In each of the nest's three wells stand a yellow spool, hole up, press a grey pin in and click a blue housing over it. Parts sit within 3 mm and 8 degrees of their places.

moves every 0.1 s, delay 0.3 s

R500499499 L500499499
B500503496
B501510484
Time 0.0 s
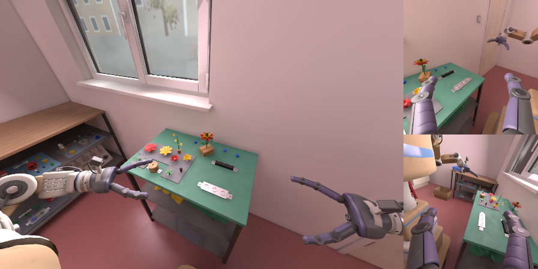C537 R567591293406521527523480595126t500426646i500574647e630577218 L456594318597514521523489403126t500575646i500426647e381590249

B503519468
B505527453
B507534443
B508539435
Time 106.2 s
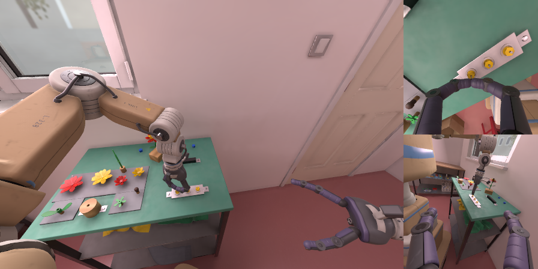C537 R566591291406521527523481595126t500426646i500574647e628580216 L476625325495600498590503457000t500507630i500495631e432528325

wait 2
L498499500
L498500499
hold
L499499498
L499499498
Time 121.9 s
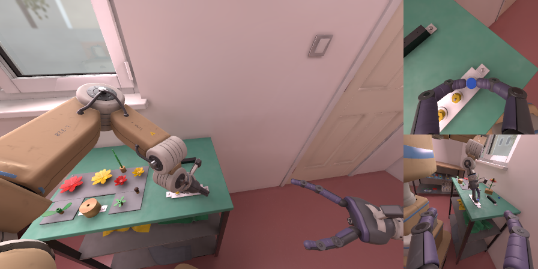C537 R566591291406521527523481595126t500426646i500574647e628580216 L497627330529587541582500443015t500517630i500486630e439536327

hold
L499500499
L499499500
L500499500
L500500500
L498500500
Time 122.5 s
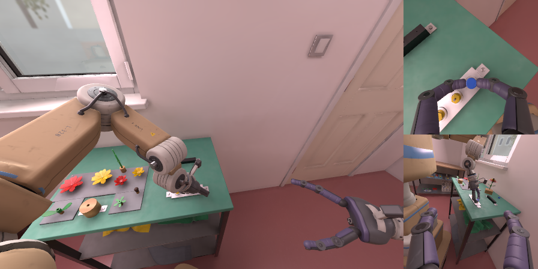C537 R566591291406521527523481595126t500426646i500574647e628580216 L497628330529587541582500443015t500517630i500486630e439537327

hold
L498499498
hold
L499500498
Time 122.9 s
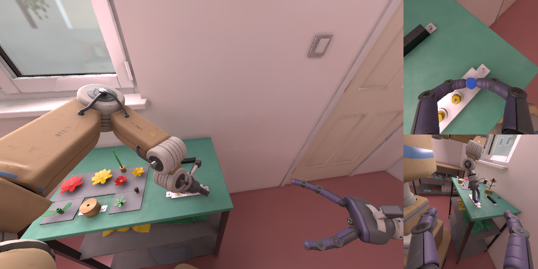C537 R566591291406521527523481595126t500426646i500574647e628580216 L497628330529587541582500443014t500517630i500486630e439537327

hold
L500499498
L501499499
hold
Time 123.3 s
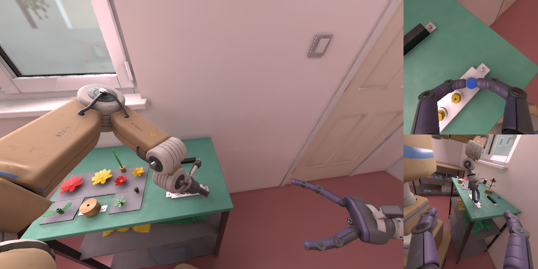C537 R566591291406521527523481595126t500426646i500574647e628580216 L496628330529587541582500443014t500517630i500486630e439537327

L499499500
L498499500
hold
hold
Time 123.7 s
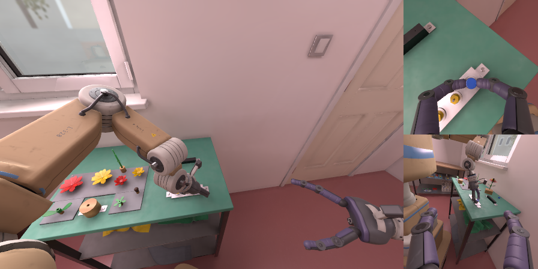C537 R566591291406521527523481595126t500426646i500574647e628580216 L497628330529587541582500443014t500517630i500486630e439538327

L499499499
hold
Li500503499
L499500499
hold
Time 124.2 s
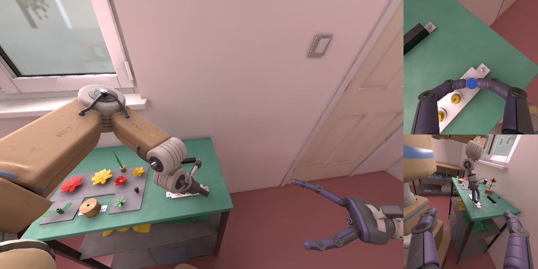C537 R566591291406521527523481595126t500426646i500574647e628580216 L497628330529587541582500443014t500517630i500486630e439538327

L499500499
hold
hold
hold
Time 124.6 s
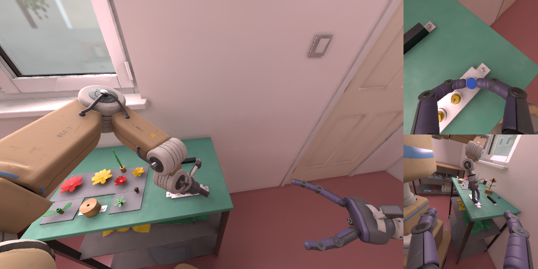C537 R566591291406521527523481595126t500426646i500574647e628580216 L497629330529587541582500443015t500517630i500486630e439538327

Li500502499
Lt500499500i500501500
Lt500501500i500499500
Lt500504500i500497500
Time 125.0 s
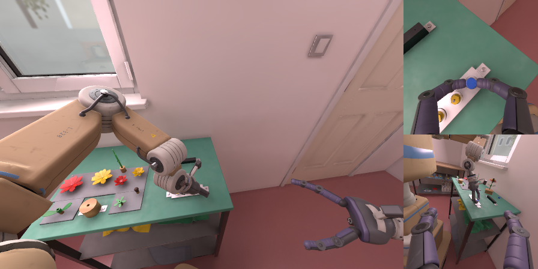C537 R566591291406521527523481595126t500426646i500574647e628580216 L497629330529587541582500443015t500517630i500486630e439538327

hold
hold
Lt500499500i500498500
Lt500499500i500498500
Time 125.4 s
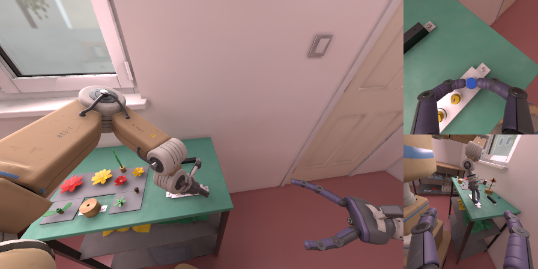C537 R566591291406521527523481595126t500426646i500574647e628580216 L497629330529587541582500443017t500518630i500484631e439538327

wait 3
L499495499
L499492499
L500489500
L500489500
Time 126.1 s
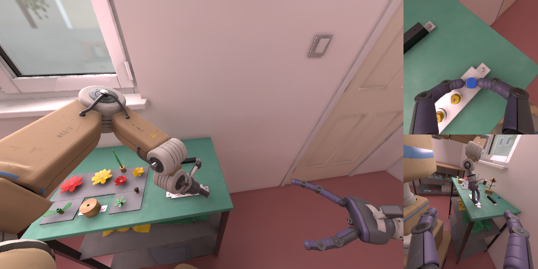C537 R566591291406521527523481595126t500426646i500574647e628580216 L497629330529587541582500443022t500520630i500481631e439538327

hold
L499497499
hold
hold
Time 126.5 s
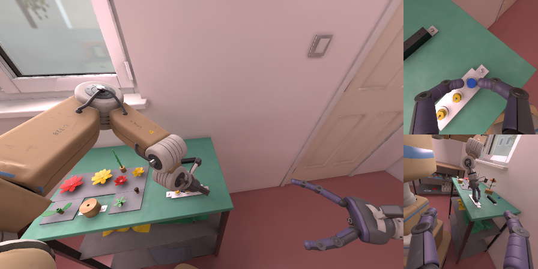C537 R566591291406521527523481595126t500426646i500574647e628580216 L497625330529587541582500443022t500520630i500481631e439535326

hold
hold
L500499500
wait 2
Lt500499500i500501500
Lt500495500i500505500
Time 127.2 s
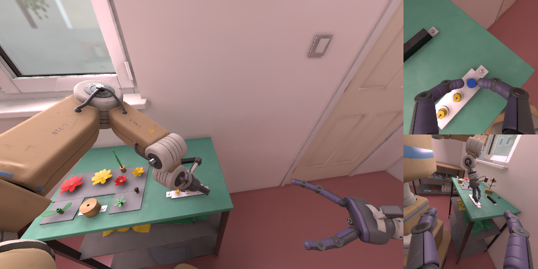C537 R566591291406521527523481595126t500426646i500574647e628580216 L497625330529587541582500443022t500520630i500481631e439535326

hold
Lt500496500i500505500
Lt500497500i500505500
Li500505500
Lt500497500i500505500
Lt500497500i500505500
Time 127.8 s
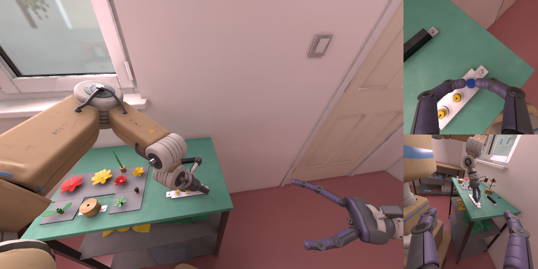C537 R566591291406521527523481595126t500426646i500574647e628580216 L497625330529587541582500443013t500515630i500485631e439535326

Lt500496500i500505500
Lt500496500i500505500
Lt500496500
Lt500496500
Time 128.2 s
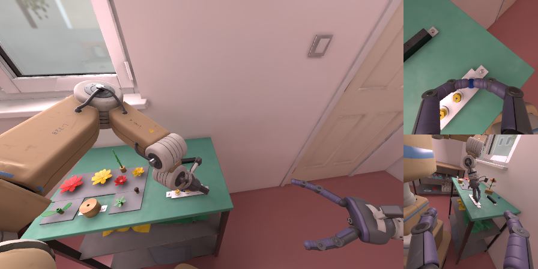C537 R566591291406521527523481595126t500426646i500574647e628580216 L497625330529587541582500443005t500512630i500491631e439535326

L499499499t500498500
Lt500499499i500505498
L499500499t500499498i500505497
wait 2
L499500499
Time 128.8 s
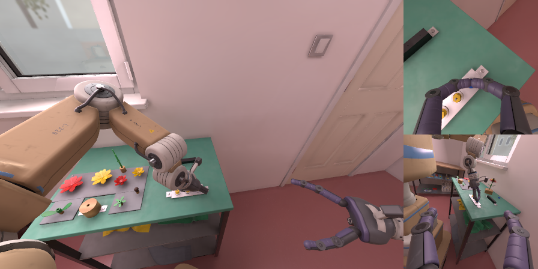C537 R566591291406521527523481595126t500426646i500574647e628580216 L497625330529587541582500443000t500508630i500495631e439535326

L499501500
L499501500
L499501499t500496499i500506497
L499502499t500495497i500509495
L499503499i500508496
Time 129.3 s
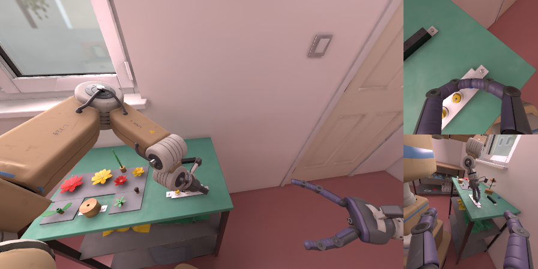C537 R566591291406521527523481595126t500426646i500574647e628580216 L497626330529587541582500443000t500508630i500495631e439536327

L499504500t500495497i500509495
L499505499t500494497i500511494
L499505499t500493496i500512493
Lt500492496i500513492
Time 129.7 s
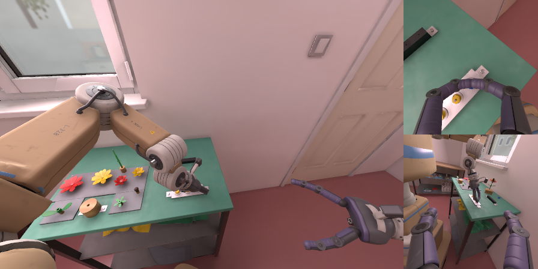C537 R566591291406521527523481595126t500426646i500574647e628580217 L497626330529586541582500443000t500508629i500496630e439536327

Lt500491495i500515491
hold
hold
L498506499
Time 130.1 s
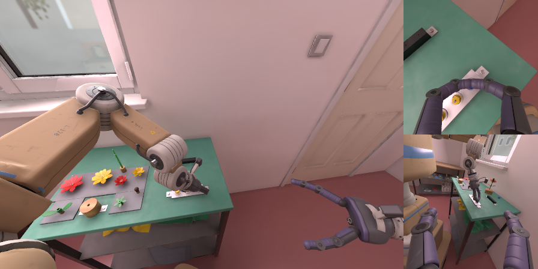C537 R566591291406521527523481595126t500426646i500574647e628580217 L497626331529586541582500443000t500508628i500496629e439537327

L498507499
L499507499
hold
hold
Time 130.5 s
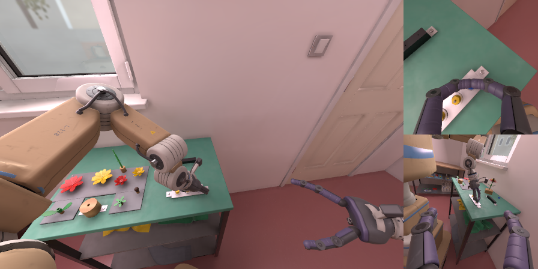C537 R566591291406521527523481595126t500426646i500574647e628580217 L498626331529586541582500443000t500508628i500496629e439537327

L498499498
L497491498
L498491498
L499494498
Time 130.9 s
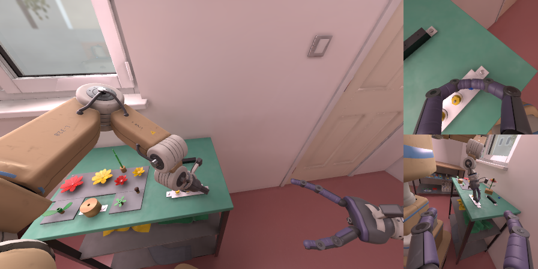C537 R566591291406521527523481595126t500426646i500574647e628580217 L498627331529586541582500443000t500507628i500496629e439537327

hold
hold
L497493501i500514491
L495487504t500497497i500507494
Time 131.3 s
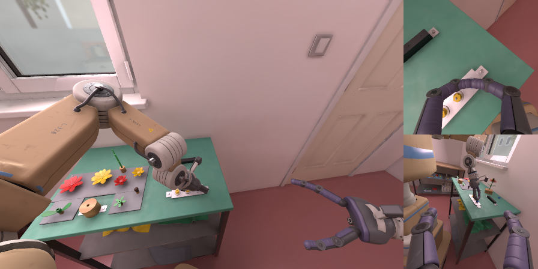C537 R566591291406521527523481595126t500426646i500574647e628580216 L497624330529587541582500443000t500508629i500496630e439534326

L490486514499498500500t500507500i500493499
L485487526499495500500t500515500i500482500
L481491537498491501500t500514501i500481501
L479496542497488501500t500510501
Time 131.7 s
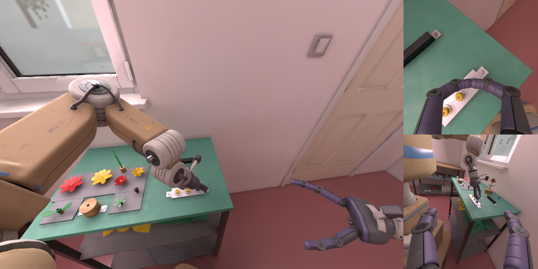C537 R566591291406521527523481595126t500426646i500574647e628580216 L496622331529587541582500443000t500508629i500496630e437533326

L478498544497488501500t500503501i500494501e483500498
L478498545498488501500e488499498
L479498545498489501500
L478498545498489501500
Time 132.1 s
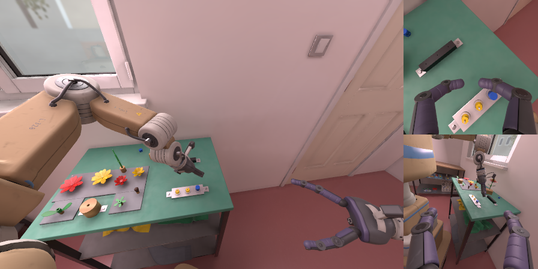C537 R566591291406521527523481595126t500426646i500574647e628580216 L489618345523588541588499453026t500522630i500480630e426531325

L478498544498489501500
L479499544498489501500
L480499543498489501500
L480499541498489501500
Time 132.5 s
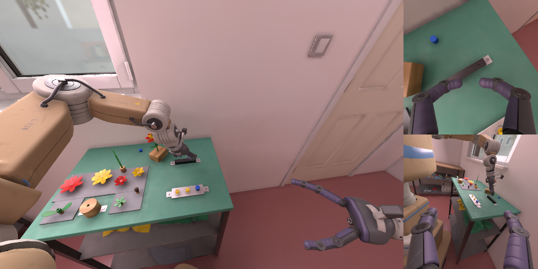C537 R566591291406521528524481595126t500426646i500574647e628580216 L480618365515590541595499468029t500523630i500478631e422531325

L483500535498491501500
L487503528499493501500
L491507520
L494510514
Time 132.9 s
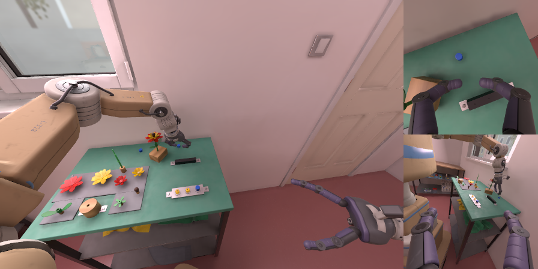C537 R566591291406522528524481595126t500426646i500574647e628580216 L471618384507592538599499484028t500523630i500478631e427533326

L497509508501499500500
L499507502
L499503499
L499500499
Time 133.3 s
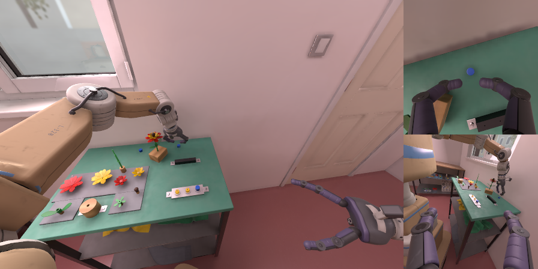C537 R566591291406522528523481595126t500426646i500574647e628580216 L467622394504593537600500490028t500523630i500478631e434537326

L499499499
hold
hold
hold
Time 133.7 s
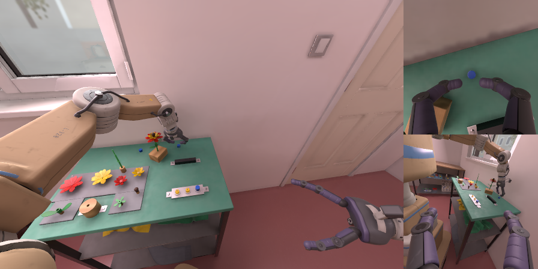C537 R566591291406522527523481595126t500426646i500574647e628580216 L466624395503593537600500491028t500523630i500478631e435539327

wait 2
L500505501
L500512504
L500515505
L500515504
L500512503
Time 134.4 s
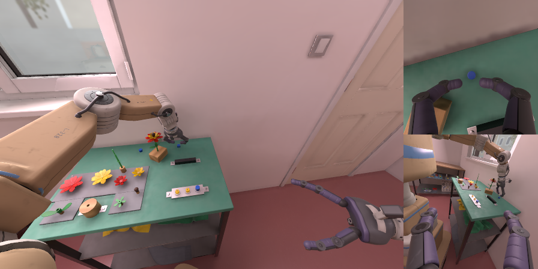C537 R566591291406521527523481595126t500426646i500574647e628580216 L467625396503593538600500491028t500523630i500478631e436540327

L500507501
hold
L499500499
hold
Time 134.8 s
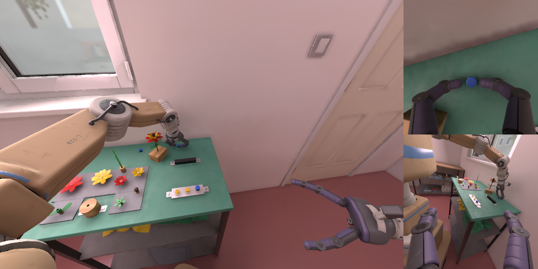C537 R566591291406522527523481595126t500426646i500574647e628580216 L467632398503593537600500491028t500523630i500478631e440545326

hold
hold
hold
hold
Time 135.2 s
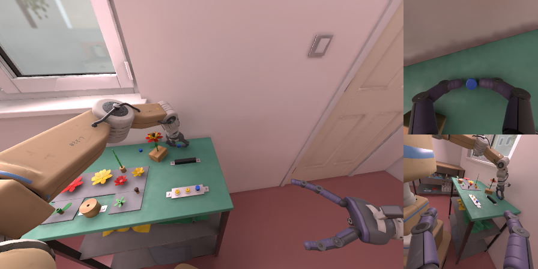C537 R566591291406521527523481595126t500426646i500574647e628580216 L467633398503593538600500491028t500523630i500478631e441546326

hold
Li500501500
hold
hold
Lt500499500
hold
L499499497
hold
Lt500501500
Li500499500
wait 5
Lt500495500i500505500
hold
hold
Lt500497500i500505500
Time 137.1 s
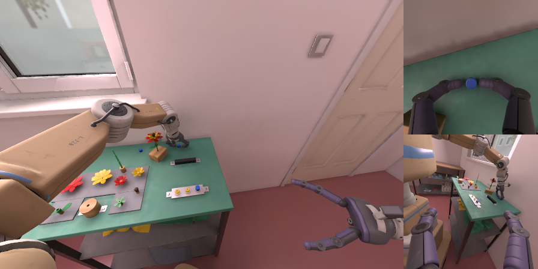C537 R566591291406521527523481595126t500426646i500574647e628580216 L467633398503593538600500491028t500522630i500478630e441546327

Li500505500
Lt500498500
Lt500501499i500501499
Lt500500499i500502498
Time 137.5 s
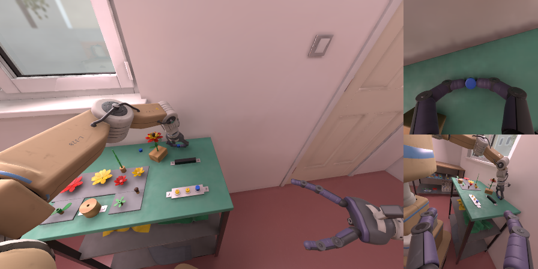C537 R566591291406521527523481595126t500426646i500574647e628580216 L467633398503593538600500491018t500517630i500483630e441546326

hold
Lt500498499i500503499
hold
hold
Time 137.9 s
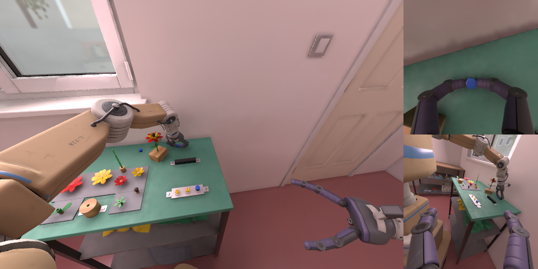C537 R566591291406521527523481595126t500426646i500574647e628580216 L467633398503593538600500491016t500518630i500485630e441546326

L499491498
L500482496
L503471490500501500500
L506463483
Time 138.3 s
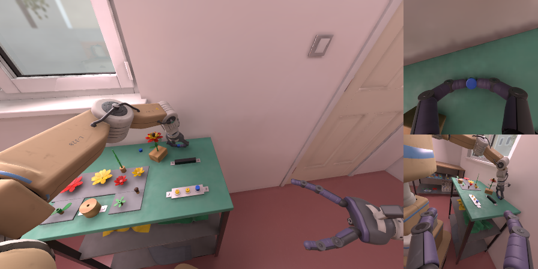C537 R566591291406521527523481595126t500426646i500574647e628580216 L467633398503593538600500491015t500517629i500486630e441546326

L513468472499505500500
L520479462499509500500
L521486455499509500500
L518490451499508500500
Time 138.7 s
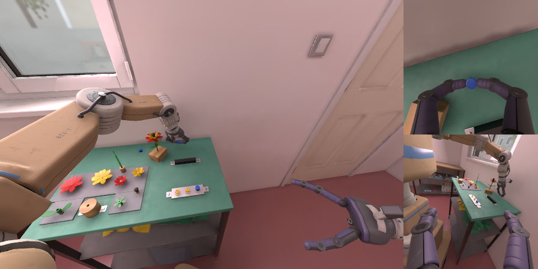C537 R566591291406521527523481595126t500426646i500574647e628580216 L469622395504592538600500490015t500517629i500486630e435538326

L512493450499507500500
L509493448499506500500t500498500i500503499e490490497
L506496447499507500500e492491497
L505499447499509500500
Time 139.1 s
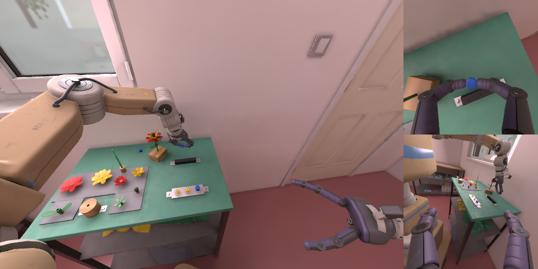C537 R566591291406521527523481595126t500426646i500574647e628580216 L477615377508593537598500478015t500517629i500486630e428531325

L505501448499510500500t500497499
L504502447499510500500
L504504448499510500500
L504505451499510501500
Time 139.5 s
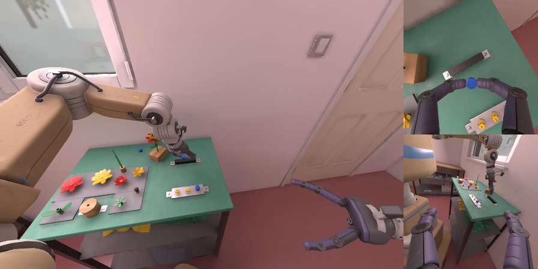C537 R566591291406521527523481595126t500426646i500574647e628580216 L481613355512592536595500468015t500517630i500486630e423527324

L504509456499509501500
L503513465499506500500
L503517478
L501519490499501500500e511512503
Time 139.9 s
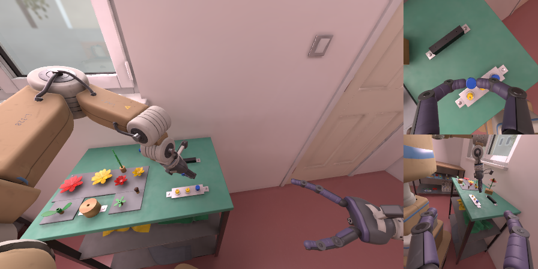C537 R566591291406521527523481595126t500426646i500574647e628580216 L483615334518592534589500454014t500517630i500486630e426527324

L500515498e504510502
L500509500
L500504500
hold
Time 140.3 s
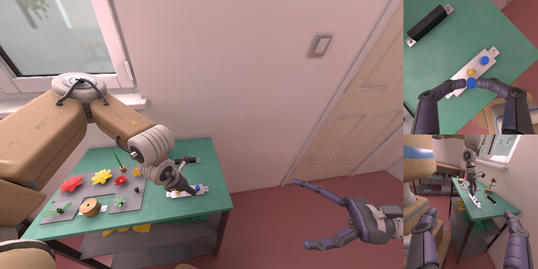C537 R566591291406521527523481595126t500426646i500574647e628580216 L484622324519593532586500449014t500517630i500486630e432531326

hold
hold
hold
hold
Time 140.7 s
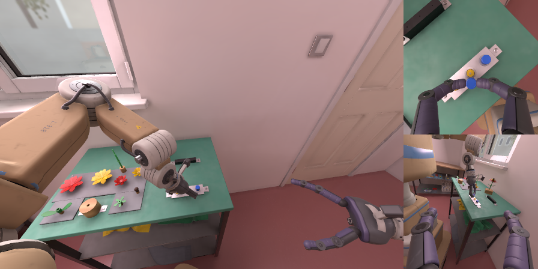C537 R566591291406521527523481595126t500426646i500574647e628580216 L485625324519593532586500449014t500517630i500486630e432533326

L499498500
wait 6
L501499503
L503500507
L504502508
L503503506
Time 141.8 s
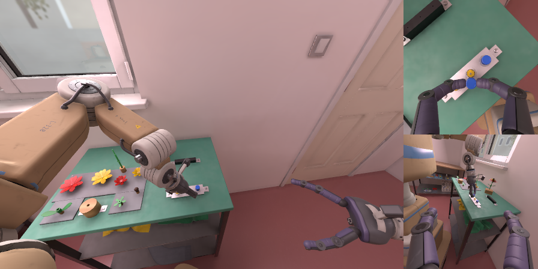C537 R566591291406521527523481595126t500426646i500574647e628580216 L485625325519593532586500449014t500517630i500486630e432533326

L501503503
L500502500
L499501499
hold
